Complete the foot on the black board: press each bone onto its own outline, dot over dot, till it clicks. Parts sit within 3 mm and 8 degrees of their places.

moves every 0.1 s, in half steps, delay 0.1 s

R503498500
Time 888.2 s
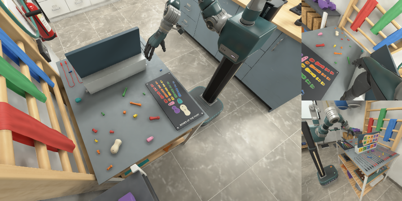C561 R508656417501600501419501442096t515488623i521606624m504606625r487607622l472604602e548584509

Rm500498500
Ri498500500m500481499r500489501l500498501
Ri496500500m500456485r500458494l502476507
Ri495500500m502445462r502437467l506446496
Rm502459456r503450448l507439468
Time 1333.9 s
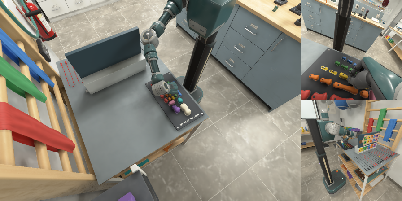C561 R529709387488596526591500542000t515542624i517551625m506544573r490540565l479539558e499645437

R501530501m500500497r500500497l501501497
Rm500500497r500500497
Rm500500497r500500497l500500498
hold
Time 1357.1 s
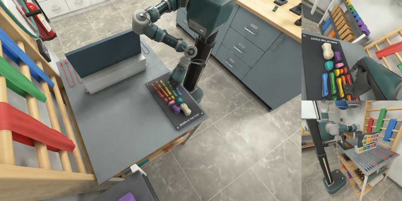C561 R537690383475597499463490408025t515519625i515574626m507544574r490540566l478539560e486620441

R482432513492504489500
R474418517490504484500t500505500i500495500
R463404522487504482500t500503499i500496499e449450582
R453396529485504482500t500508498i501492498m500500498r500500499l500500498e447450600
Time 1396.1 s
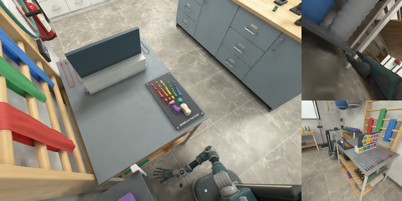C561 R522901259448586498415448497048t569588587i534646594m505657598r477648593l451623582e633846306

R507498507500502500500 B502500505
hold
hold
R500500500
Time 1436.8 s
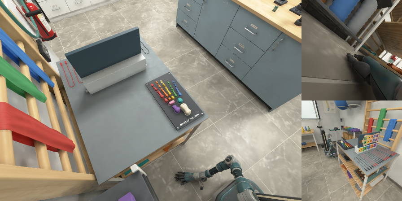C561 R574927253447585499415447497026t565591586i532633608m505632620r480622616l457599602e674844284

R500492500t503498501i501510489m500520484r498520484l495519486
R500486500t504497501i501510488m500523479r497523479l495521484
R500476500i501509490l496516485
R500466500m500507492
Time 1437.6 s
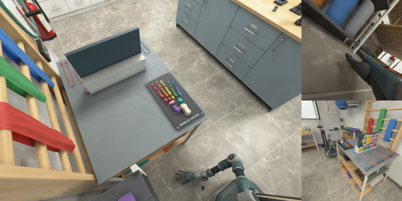C561 R575917255448585499415448498049t569588587i534646593m506657598r477648593l451623583e678838288

R513450516
R511454514e510458521
R506470509
hold
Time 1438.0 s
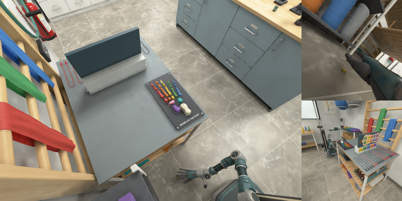C561 R578906258448585499415448498049t569588587i534646593m506657598r477648593l451623583e681829292

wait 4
R500500500
hold
hold
R500500500t501498502i499499502
Rt506478515i494490512m499479519r501493508l500500499
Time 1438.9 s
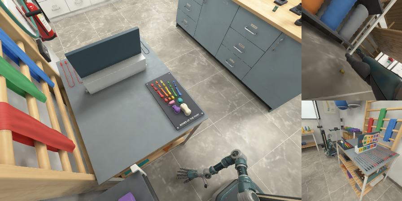C561 R578905259448585499415448498049t569587587i534646593m506657598r477648593l451623583e682827293

Rt494444532i487476523m498431527r505454527l504482515
R500500500t462418535i485466525m499397497r510410513l518440518
Rt446428522i488470518m502414457r511405467l526420488
Rt458453506m506458451r508442447l521439462
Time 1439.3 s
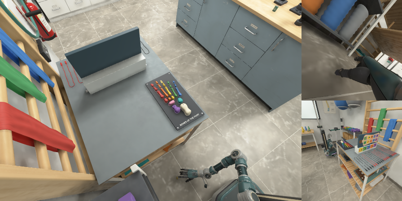C561 R578905259448585499415448498054t552522624i519618619m500565615r485576617l463581605e681827293

R500500500t479477497m502491477r503483460
Rt492489497m500498493
Rt494496498m500500497r500500496l501500493
R503496492501498499500t495508501i499488502l501501496
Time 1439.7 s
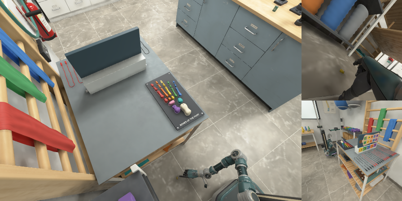C561 R578905259448585499415448498071t519488623i516606623m506543577r490541567l478538564e682827293

R507490473501496496500t497514501i499483502
R513484451500494494500t499516501i500484501
R517482429500492492500t500512500i500488500l500500499e476488515
R523480410500490489500t500512500i500488500e459488518
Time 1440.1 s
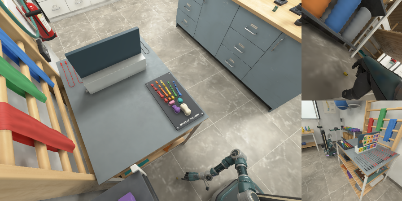C561 R580903251450587498413450495048t515503624i515588625m506544575r490541566l479539560e681826294

R528480394503488486500t500514500i500488500e450498515
R529480384502486484500t500512500i500488500e445512507
R530484380502486484500t500510500i500488500e441528497
R529488390503486486500t500509500i500495500e445538487
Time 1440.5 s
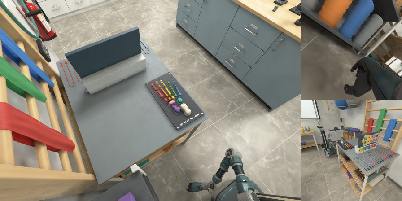C561 R588898225461592494409461485023t515519624i515572626m506544574r490541566l479539560e668828296

R517494432t500507500i500495500e468526490
R506498477500496497500t501510498i502487497m500500499r500500499l500500499e489508497
R500500497499498499500t500500499i500498500m500499500r500499500l501500500
R499500501t501507498i501493498m500500499
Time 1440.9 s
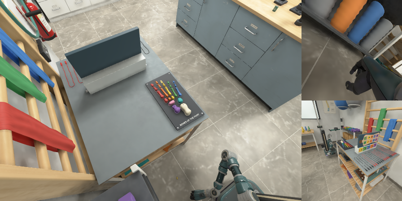C561 R591898216465594494408465481009t515528624i516562624m506544574r490541565l479539559e664832294

Rt500498501i499505501m500500501r500500501l500500501
hold
R487496490t499497501
R461488466
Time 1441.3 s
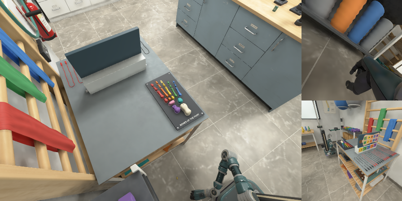C561 R590897216466594493408465481012t515527624i515566625m506544575r490540566l478539560e663831295

R442482447
R434480442e431548464
R434478442e430544460
R434478442e435544454
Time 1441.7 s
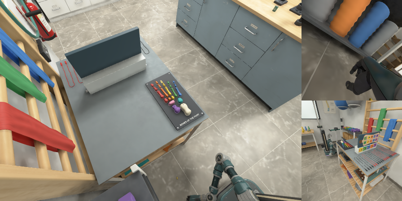C561 R578894205465594494408465481013t515527624i515566625m506544575r490540566l478539560e653840289

R455482437500500497500e448544450
R496490428501498490500e465548445
R526496421503496486500e479550439
R537498418503496486500e485552433
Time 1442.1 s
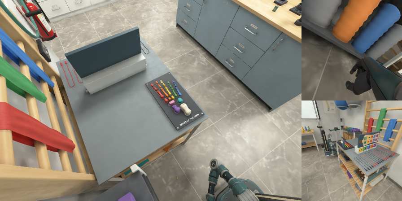C561 R573891190470595494407470480013t515527624i515566625m506544575r490540566l478539560e641850278

R539498417503496486500e488550428
R537500418503496486500e489546424
R536500417503496486500e486540421
R536498417503494486500e468528425
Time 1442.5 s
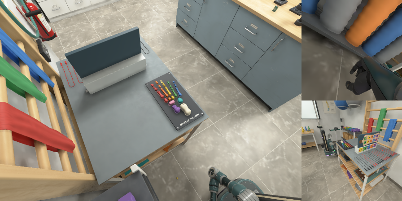C561 R581891173480598496405480476013t515527624i515566625m506544575r490540566l478539560e639861262

R537498418503494486500e451516428
R537498418504496484500e448510428
R537500418503496483500e454508422
R536498417502496484500e461506421
